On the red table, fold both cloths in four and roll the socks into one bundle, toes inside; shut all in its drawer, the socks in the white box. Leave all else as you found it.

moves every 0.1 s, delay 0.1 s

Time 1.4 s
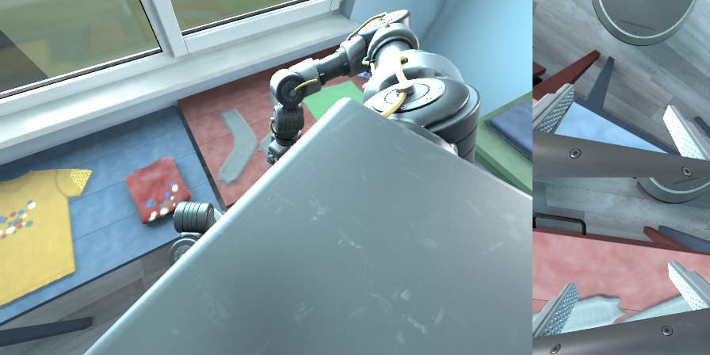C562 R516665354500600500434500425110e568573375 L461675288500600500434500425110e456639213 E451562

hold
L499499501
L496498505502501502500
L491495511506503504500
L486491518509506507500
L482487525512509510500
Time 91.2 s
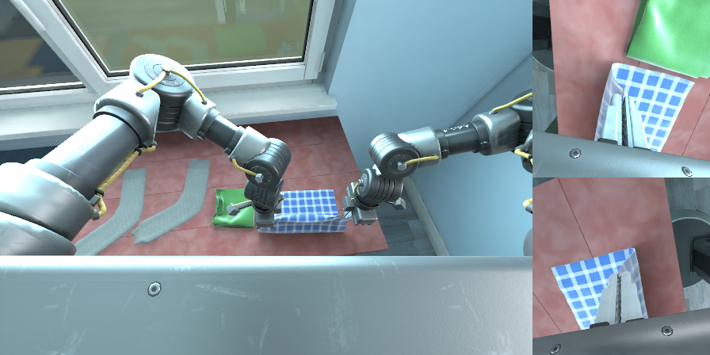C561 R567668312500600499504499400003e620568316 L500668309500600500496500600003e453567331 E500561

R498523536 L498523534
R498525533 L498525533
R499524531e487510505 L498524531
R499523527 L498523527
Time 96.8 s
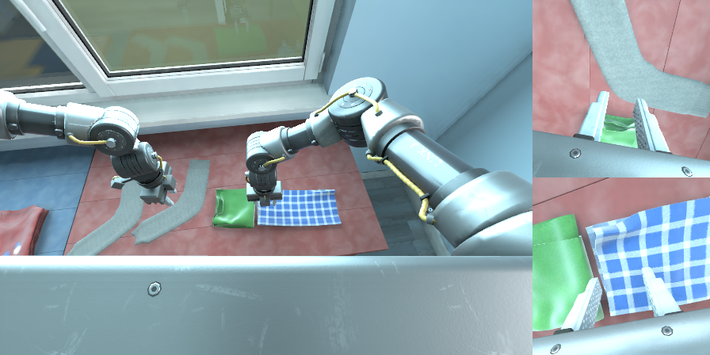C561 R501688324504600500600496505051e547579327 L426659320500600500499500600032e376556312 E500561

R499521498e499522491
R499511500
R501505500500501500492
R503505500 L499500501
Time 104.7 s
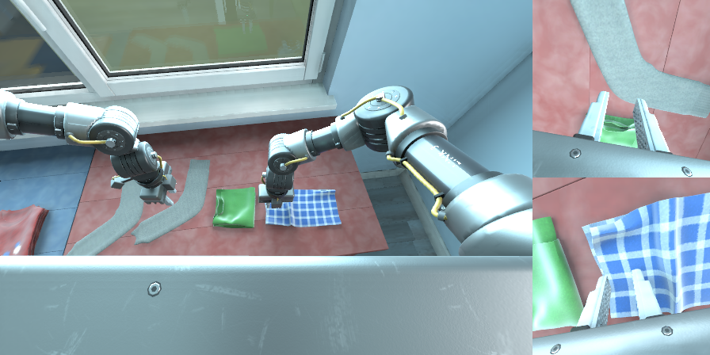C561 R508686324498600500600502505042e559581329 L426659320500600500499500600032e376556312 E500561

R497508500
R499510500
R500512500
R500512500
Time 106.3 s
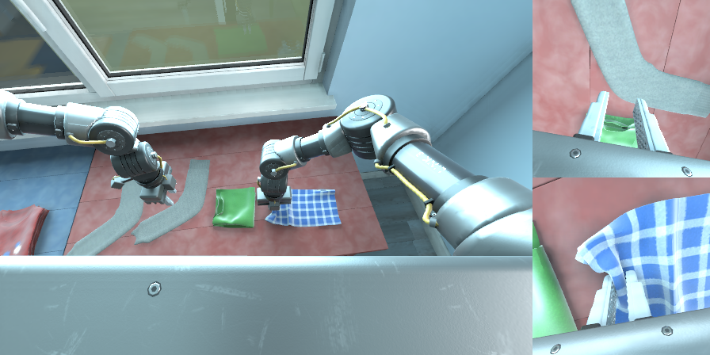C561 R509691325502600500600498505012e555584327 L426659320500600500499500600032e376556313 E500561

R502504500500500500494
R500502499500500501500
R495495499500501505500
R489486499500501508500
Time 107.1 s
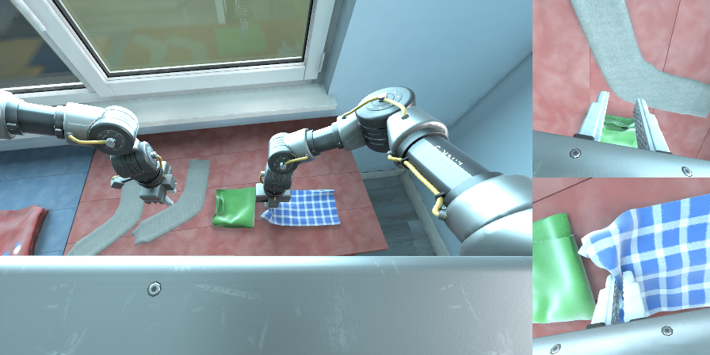C561 R503683324488599500599512504008e563580329 L426659320500600500499500600032e376556312 E500561

hold
hold
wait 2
R501500500
R502501500
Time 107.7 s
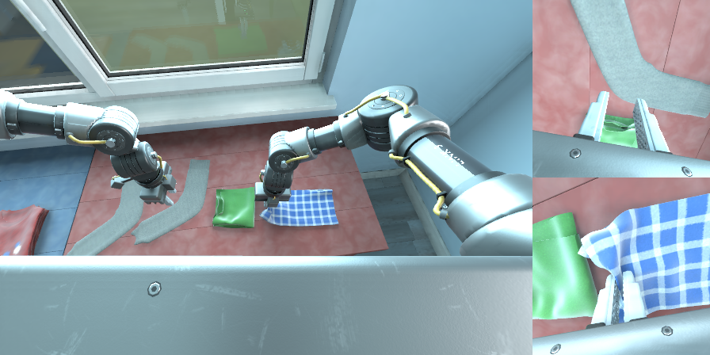C561 R503683324488599499599512505008e563580329 L426659320500600500499500600032e376556312 E500561

R503501501
hold
hold
hold
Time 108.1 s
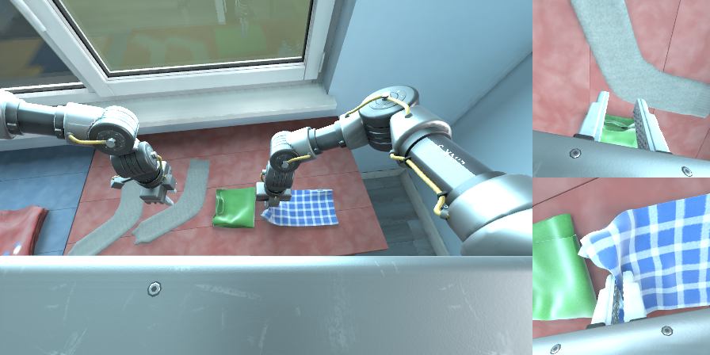C561 R504683324488599499599512505008e564580329 L426659320500600500499500600032e376556312 E500561

R516495500500500510500
R532490500499500521500e584497494
R540489501498500528500
R538491501499500530500
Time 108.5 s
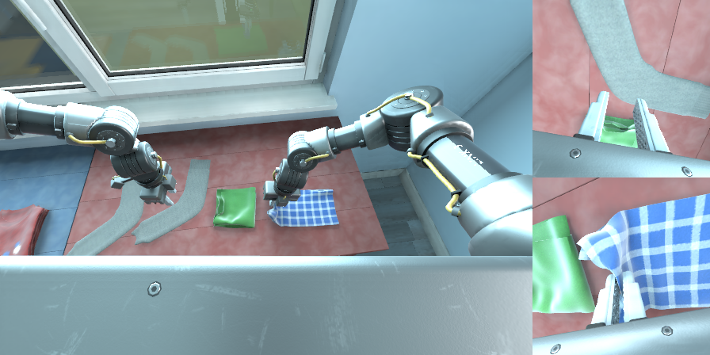C561 R513681324471596498596529504007e591580326 L427659320500600500499500600032e377556312 E500561

R538494501499500529500
R539496501499500526500
R542499502500500521500
R545503502500500516500
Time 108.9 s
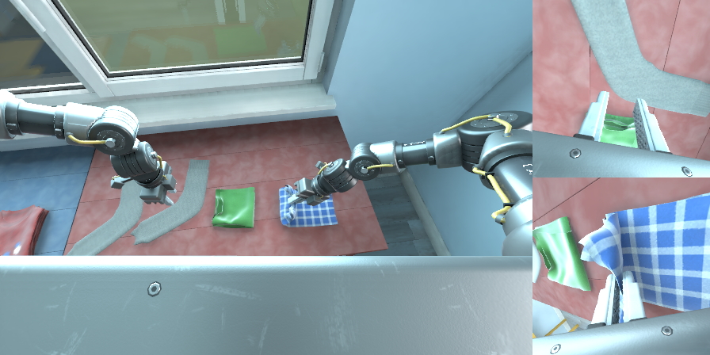C561 R530679325435576497576565504007e619584311 L426659320500600500499500600032e376556312 E500561

R546507501500500512500
R545511501500500510500
R544516501
R540519501e507504490
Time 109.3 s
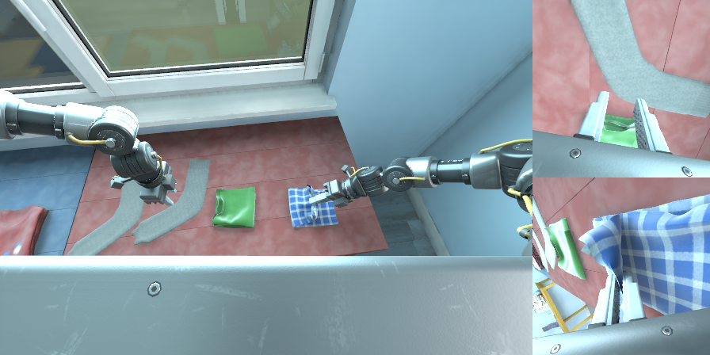C561 R546682326425567497567575504007e629586300 L426659320500600500499500600032e376556312 E500561

R524514501500500501500
R509506500
hold
hold
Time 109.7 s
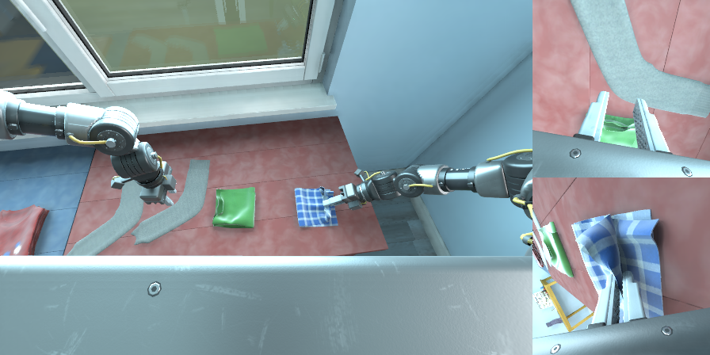C561 R555687326425566497566575504007e630587299 L426659320500600500499500600032e376556312 E500561

hold
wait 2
R499499501
hold
hold
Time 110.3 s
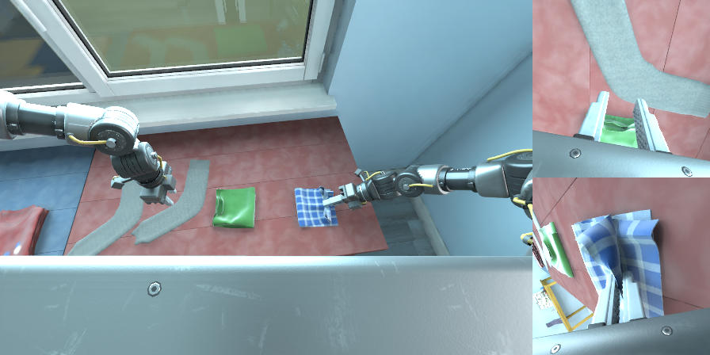C561 R555687326425566497566575504007e630587299 L426659320500600500499500600032e376556312 E500561

hold
R500500500500500500520
hold
hold
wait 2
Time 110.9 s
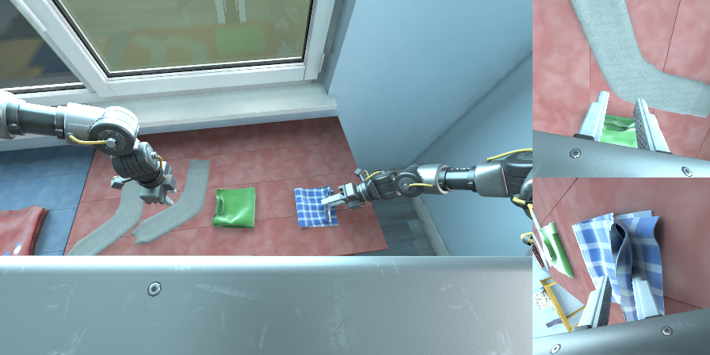C561 R555687326425566497566575504027e630587299 L426659320500600500499500600032e376556312 E500561

hold
R506498500
R518495500
R525489501500500496500
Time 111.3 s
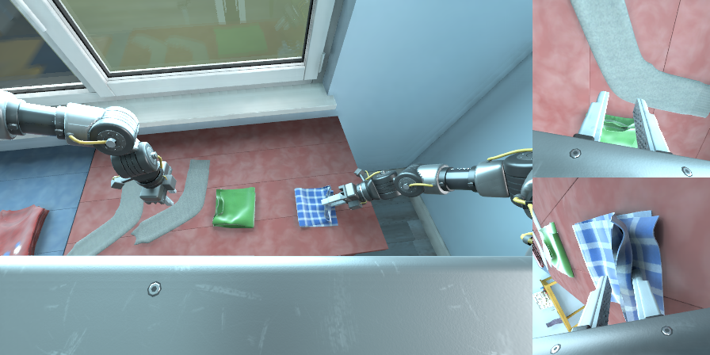C561 R557686326425566497566575504027e632585298 L426659320500600500499500600032e376556312 E500561

R526482501500500489500
R520474501500500481500
R513469500501500474500
R509464500501500469500
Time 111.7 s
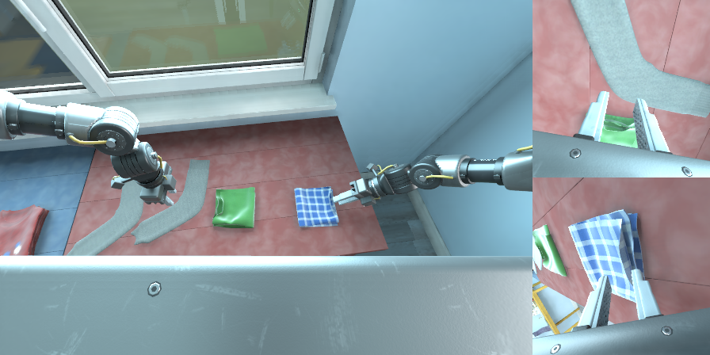C561 R566678327438579497579562503027e637571299 L426659320500600500499500600032e376556312 E500561

R509462500501499466500e489461525
R508468501501499473500
R505484501501499486500
R502496500500500495500
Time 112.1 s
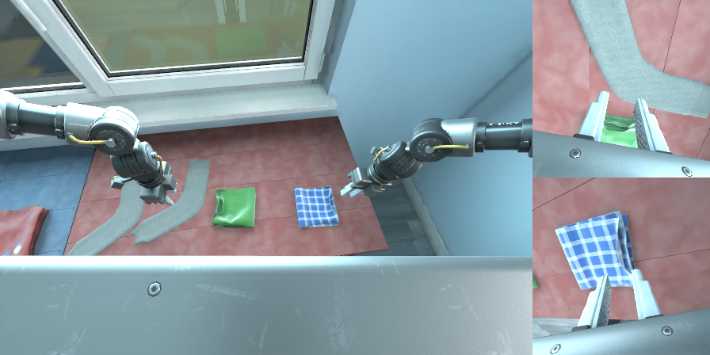C561 R570664327473596499596527505027e634559307 L427659320500600500499500600032e376556312 E500561

hold
hold
R500500500 B500500501
B497500508
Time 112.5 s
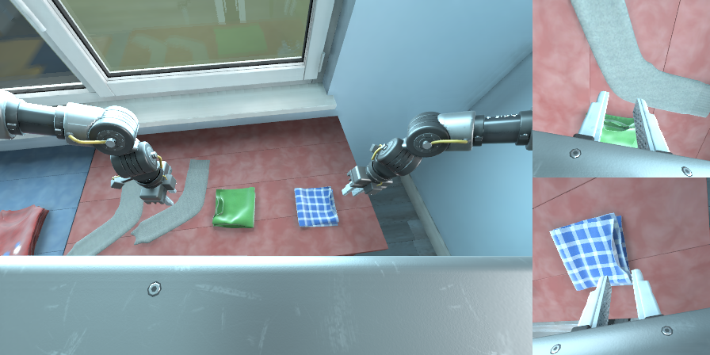C561 R570664327475597499597525505027e632559308 L426659320500600500499500600032e376556312 E500561

B493500521
R499499499 B488500536
R498499499 L498499497 B483499549
B479499560
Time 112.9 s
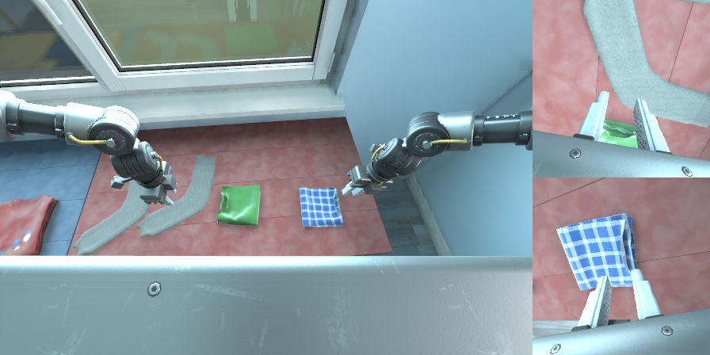C561 R570664327475597499597525505027e630559309 L426659320500600500499500600032e373556308 E500561

R498499499 B477499566
B476498570
B476498572
B476498567
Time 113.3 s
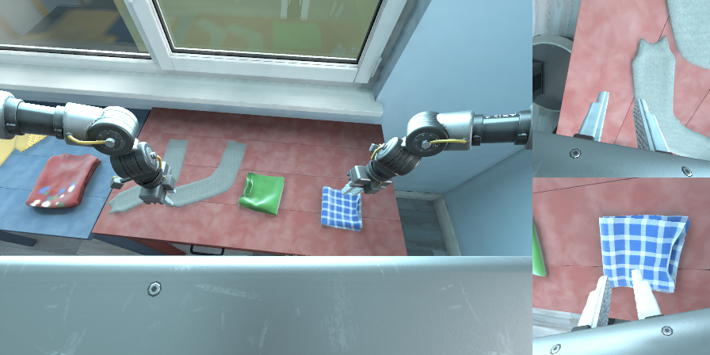C561 R570664327475597499597525505027e630560310 L426659320500600500499500600032e373556307 E500561

L500500500 B478499561
B482499552
B485499543
B489499529
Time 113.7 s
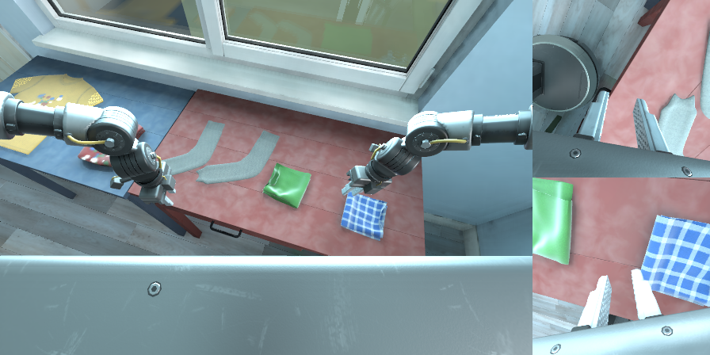C561 R570664327475597499597525505027e633560309 L426659320500600500499500600032e376556312 E500561

R501501500 L502500501 B495500514
R502500500 L502500502 B499500507
L502500502 B500500512
B500500523
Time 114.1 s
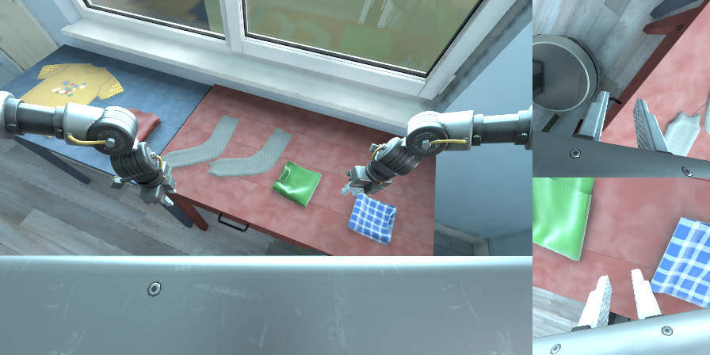C561 R570664327475597499597525505027e632559309 L426659320500600500499500600032e375556311 E500561

B501500535
R497499499 B501500545
L498500499 B500500554
L499500499 B500500562
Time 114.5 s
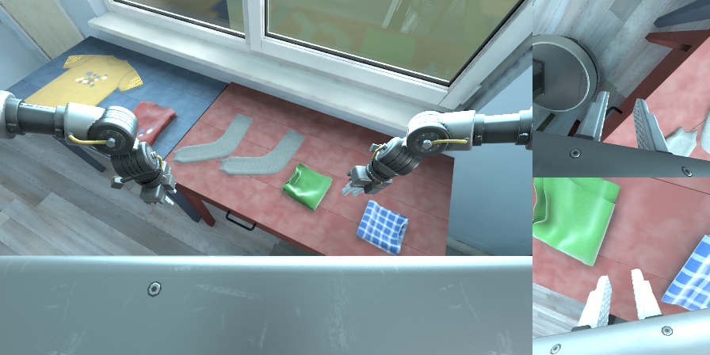C561 R570664327475597499597525505027e630560311 L426659320500600500499500600032e374556309 E500561

R500500500 B500500567
B500500572
B500500576
B500500577
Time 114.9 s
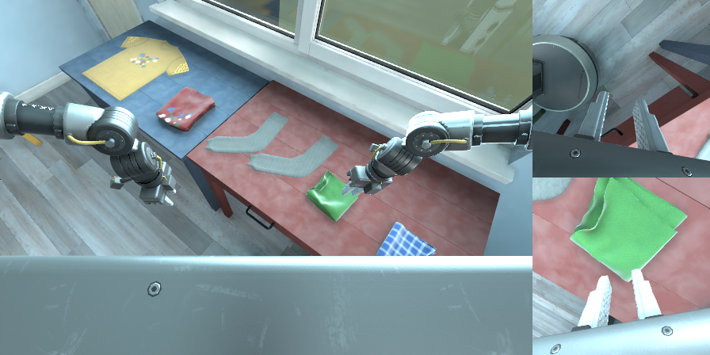C561 R570664327475597499597525505027e632560308 L426659320500600500499500600032e375556312 E500561

R499500500 L499500500 B500500578
B500500575
B500500572
B500500567
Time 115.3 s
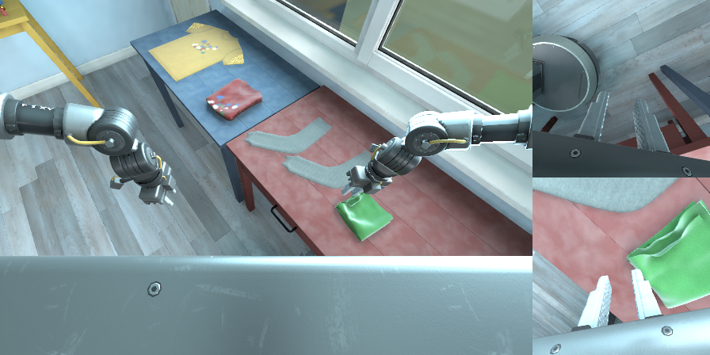C561 R570664327475597499597525505027e630560311 L426659320500600500499500600032e373556308 E500561

B500500561
B500500553
B500500545
R501500499 L501500500 B500500535
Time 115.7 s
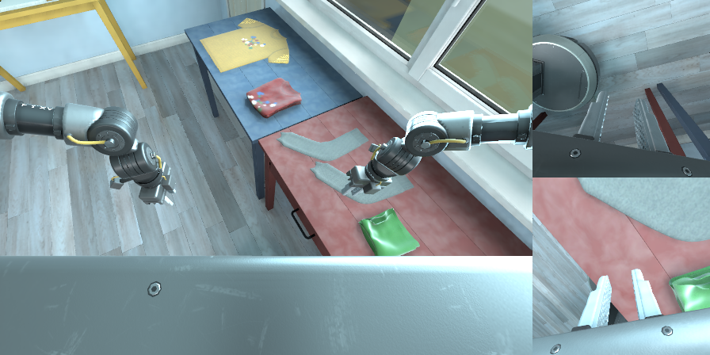C561 R570664327475597499597525505027e631560310 L426659320500600500499500600032e374556310 E500561

B500500524
R502500499 B500500512
L502499501 B503500500
B511500488
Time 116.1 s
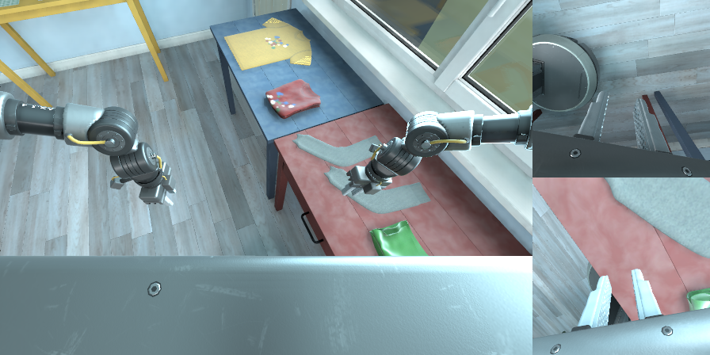C561 R570664327476597499597524505027e633560308 L426659320500600500499500600032e376556313 E500561

R501500501 B524499474
B536499461
R502503504 B545498453
L502502504 B554497444
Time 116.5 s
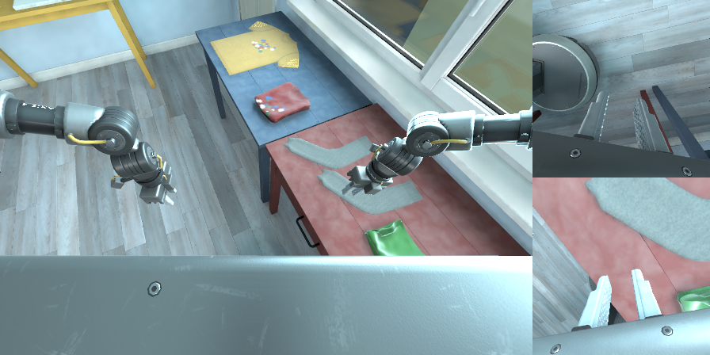C561 R570664327475597500597525505027e635560309 L426659321500600501499499600032e378556319 E500561

B559497438
R502500500 B561496437
B562496435
B561496437
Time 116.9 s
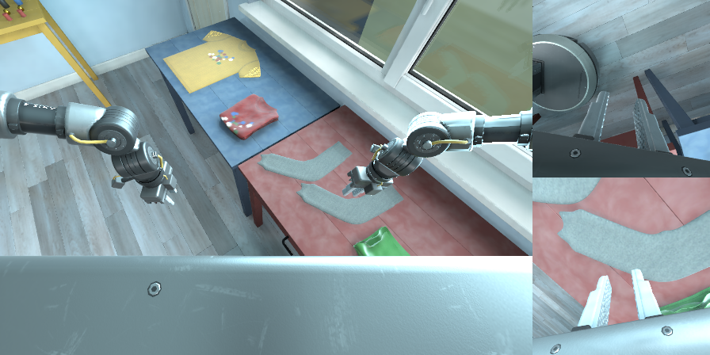C561 R570664327476597499597525505027e635559308 L427659320500600500499500600032e379556319 E500561

B555497443
B548497450
B538498461
L499498496 B528499471
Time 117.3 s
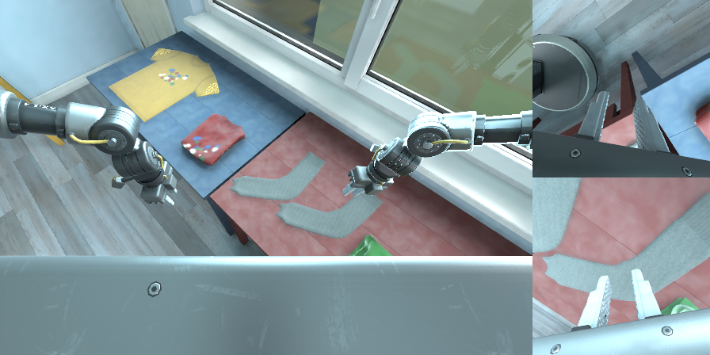C561 R570664326475597499597525505027e634559306 L427659320500600500499500600032e377556315 E500561

R499498497 B515499485
R497498498 L498499496
hold
R499499498
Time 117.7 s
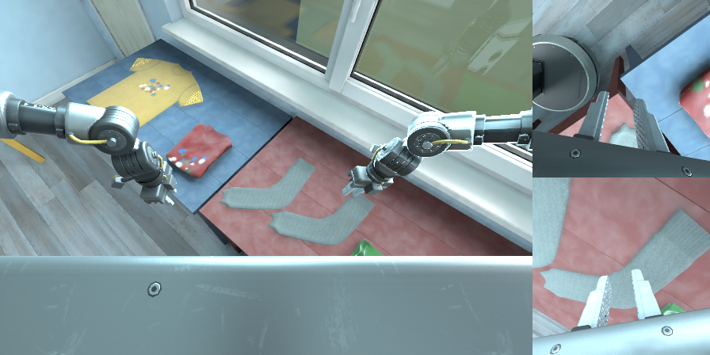C561 R570664327475597499597525505027e632559307 L426659320500600500499500600032e376556312 E500561

hold
hold
hold
hold
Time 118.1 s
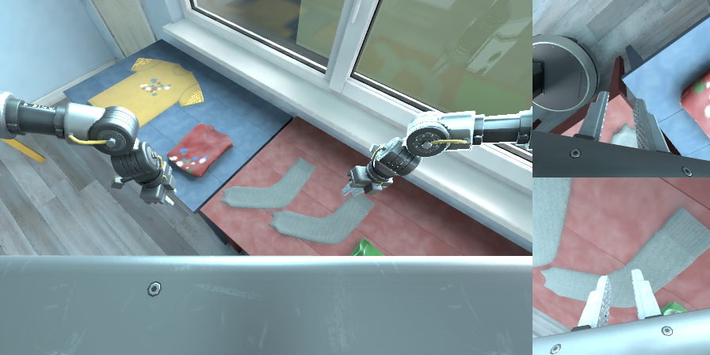C561 R570664327475597499597525505027e632560307 L426659320500600500499500600032e376556312 E500561

hold
R504499502499511498503 L526501498500498500503
R510500505497522497506 L553503497500496500505
R514501507497527496500 L568503497500496500500
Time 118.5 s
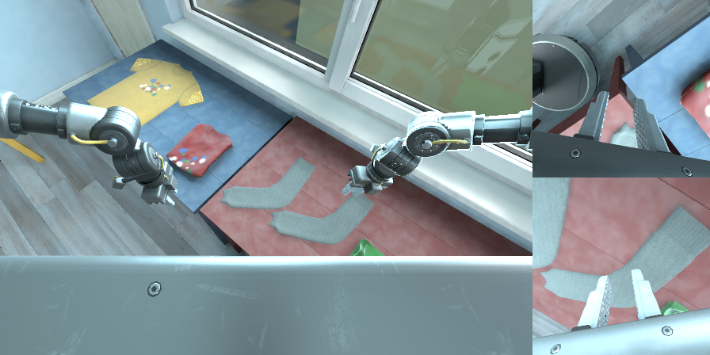C561 R572664328477597501597523494027e634560308 L434660320500600500498500600037e386558319 E500561

R515501507497527496503 L569503497500496500500e566510533
R513500506497527496500 L568503496500496500500e570507529
R511499505497527496503 L565503495500496500505
R511499505496527495500 L565503495500496500500
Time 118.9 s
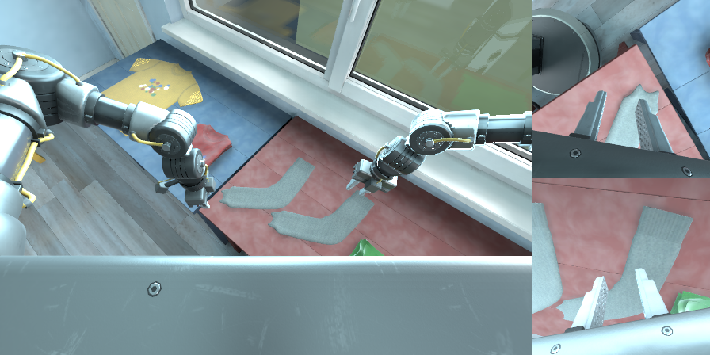C561 R577664330484599504586516452038e634560306 L464661318500600500491500600042e413562331 E500561

R513500506496527495504 L566503496500495500500
R513500506497527496500e496497504 L566503497500495500500
R513500505497527496503 L567503496500496500504
R512499505497528495500 L567503495500496499500
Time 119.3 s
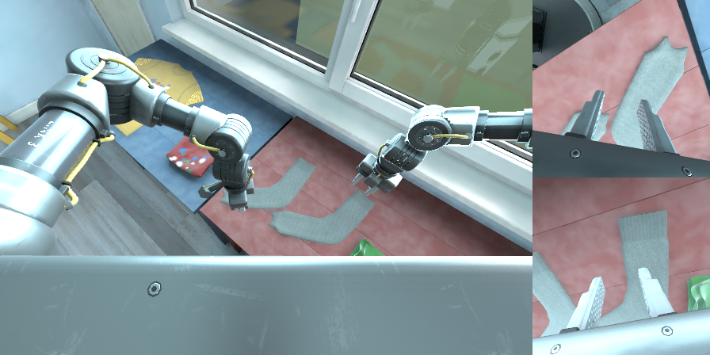C561 R582664332491600504566509425045e633559307 L488662317499600500485500599045e441567333 E500561

R512499504497527495503 L565503495500496499500e562505491
R512499505497527495500 L566503496501496499500
R512500505497526496500 L562502497501496500500
R508500502498516498500 L539501498
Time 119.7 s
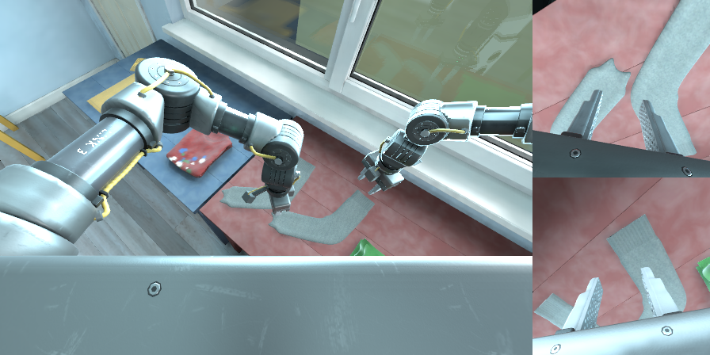C561 R587664335499600501532502405048e632560309 L516664315500600500479500598046e466569328 E500561

R503500500499506499500 L515500499500499500503
hold
hold
R498499500
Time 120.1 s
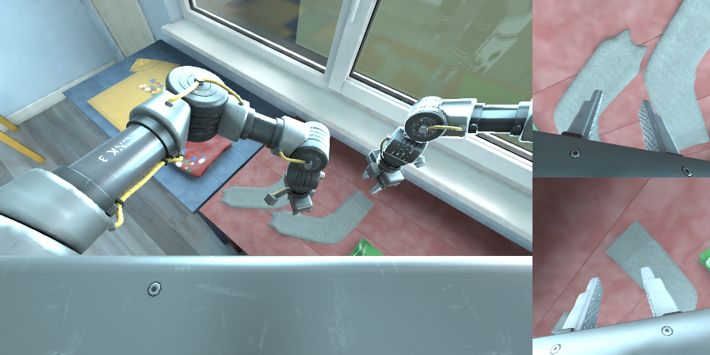C561 R588664335500600500522500403048e631560309 L523664315499600500477500597049e470569326 E500561

hold
hold
hold
hold
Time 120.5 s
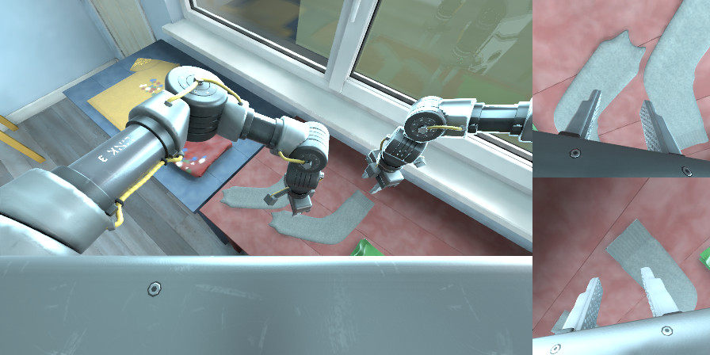C561 R588664335500600500523500403048e631560309 L523664315500600500477500597049e469569326 E500561

hold
L499500500
hold
L502500501
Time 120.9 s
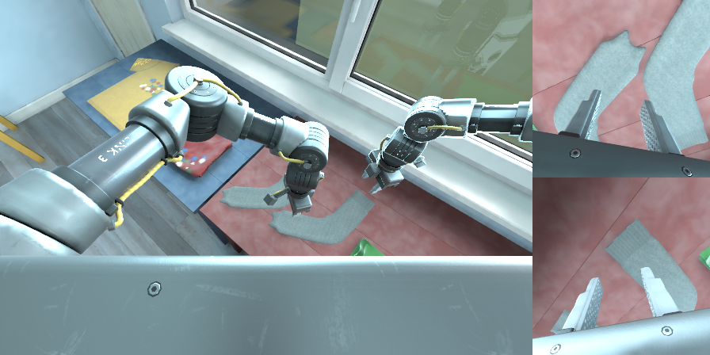C561 R588664335500600500523500403048e631560309 L523664315500600500477500597049e470569326 E500561

hold
hold
hold
R500523500498500500500 L499522500499500499500
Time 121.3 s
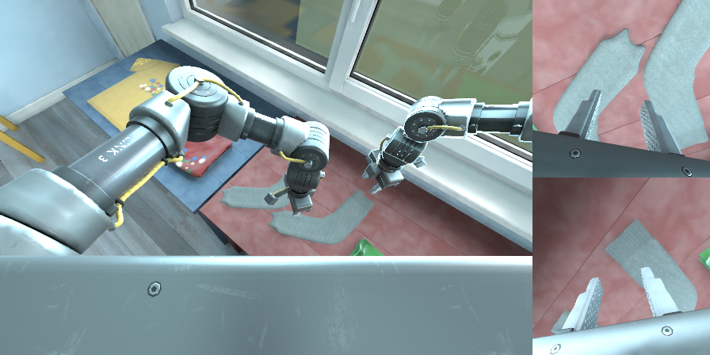C561 R588664335500600500523500403048e631560309 L523664315500600500477500597049e470569326 E500561

R500545501497500499500e483526509 L499545501497500499500
R500556501496500499500e477533511 L499556502496500498500
R499553502497500499500 L500553503497500498500e499541484
R499542500498500499500 L499542501
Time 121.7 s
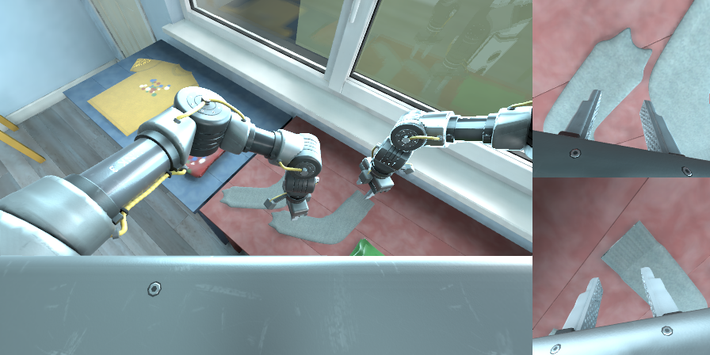C561 R588684335501600495522494403048e623572312 L523684316501600495478505597049e470584321 E500561

R500528499 L499528499
R500513499 L500514499500500500500
R501504500501500500460 L500505499500500500460
R500502500500500500490 L500502500500500500490
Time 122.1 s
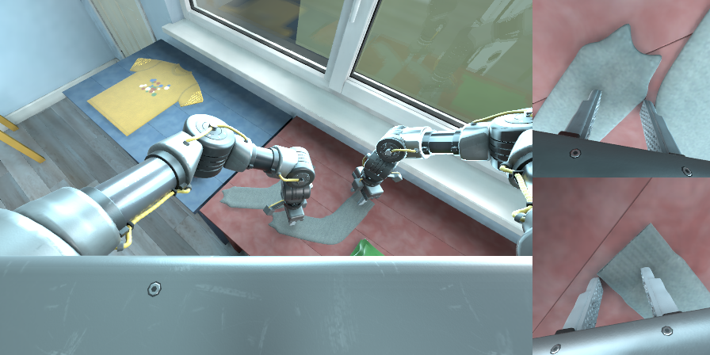C561 R588691336502600494523494403049e620577314 L523691316501600495477505597049e471589319 E500561

R500502500499500500490 L500502500499500499490
R501501499499500500490 L500502500499500499490
R500502501500500500490 L500502500500500500490
R500502501500500500490 L500502500500500500490
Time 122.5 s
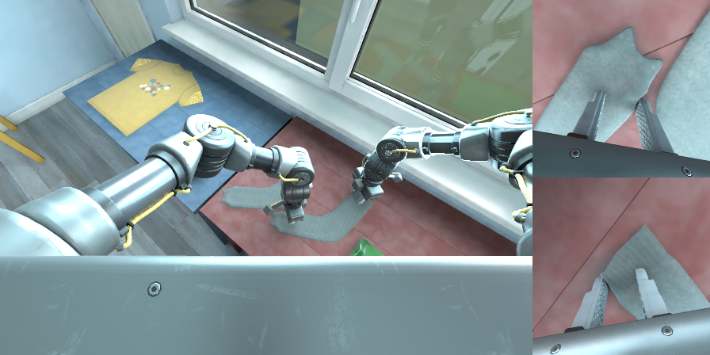C561 R588691335502600494523494403025e620577313 L523691316502600495478505597039e471589319 E500561

R500501501500500500490 L500502500499500500490
R500501501500500500490
R500502501500500500493
L500502500500500499490
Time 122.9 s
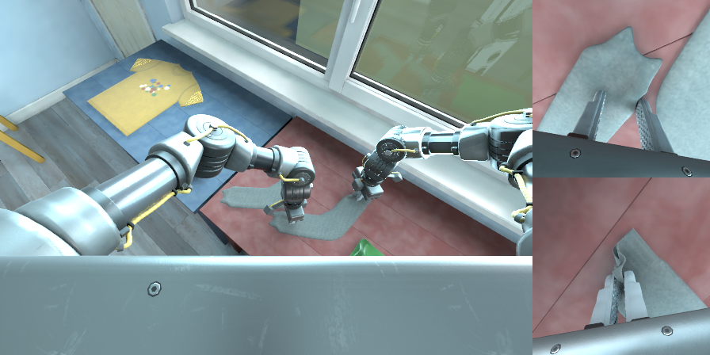C561 R588691335502600494523493403007e620577314 L523691316501600495478505597029e471589319 E500561

L500502500500500499490
R500502501501500500495 L500502500500500500490
L500502500499500500490
L500501501500499500493
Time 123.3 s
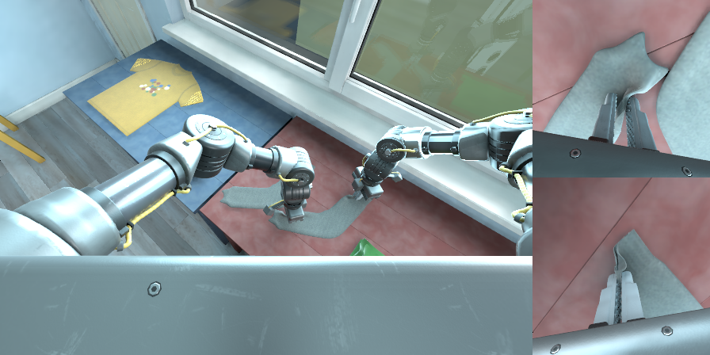C561 R588691336502600494523494403004e620577313 L523691316502600495478505597010e471589319 E500561

L499501501500499500495
L499502501
R500502500
hold
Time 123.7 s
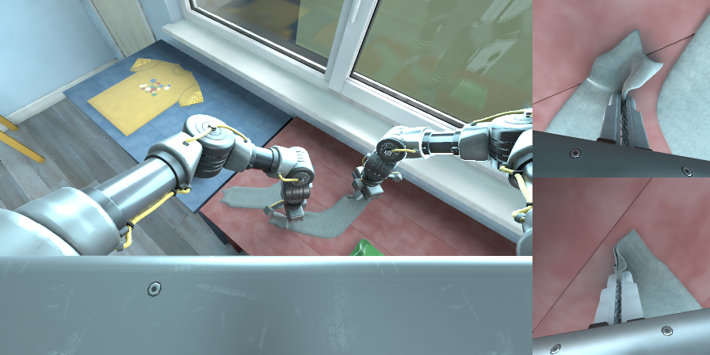C561 R588691336502600494523494403004e620577313 L523691316502600494477506597004e470589319 E500561

L499502501500500500490
hold
R500499501 L499499501501500500500
R499485502503500501500 L499485503503500501500
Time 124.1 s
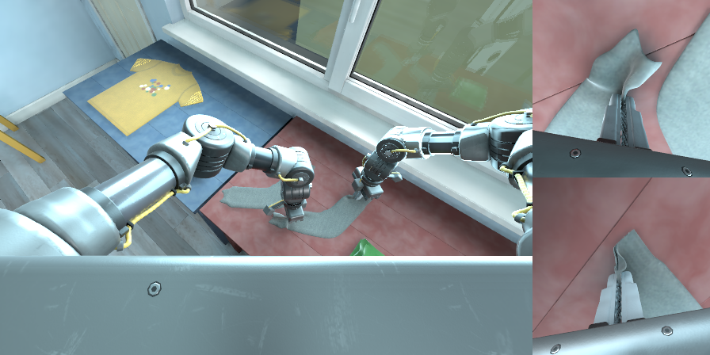C561 R588691335502600495523494403004e620577313 L523691316502600495477505597004e470589319 E500561

R499471504506500502500 L499471505506500502500
R500475503 L499475503
R500489500 L500489499
hold
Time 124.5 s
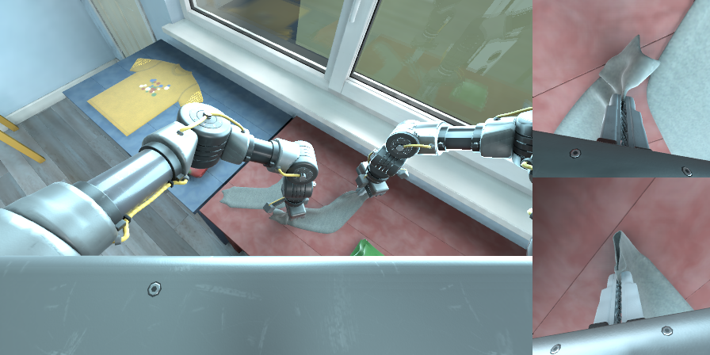C561 R588683337500600500523500403004e625572311 L522683317500600500477500597003e469584322 E500561

hold
hold
hold
L500500499501500500500
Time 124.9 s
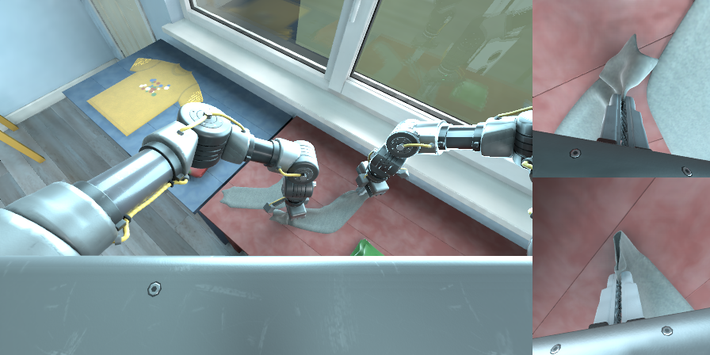C561 R588683336500600500523500403004e625572311 L523683317500600500477500597003e469584321 E500561

R500500499 L500500499
R500500499 L500500499
hold
hold
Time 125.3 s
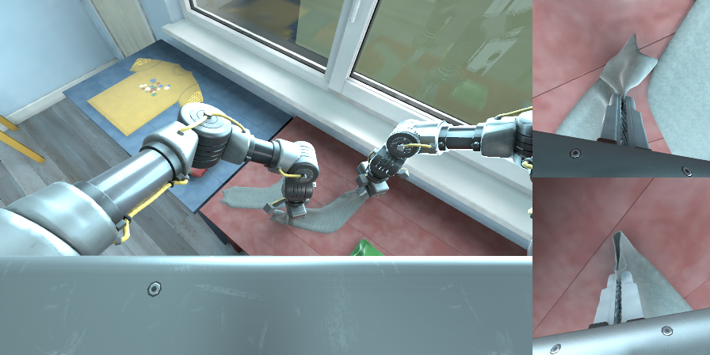C561 R588683336500600499523500403004e625572311 L523683316500600501477499597003e469584321 E500561

hold
hold
R489482506 L489482506
R477465512 L478465512e476475519
R468457517e484475519 L470458515e467468522
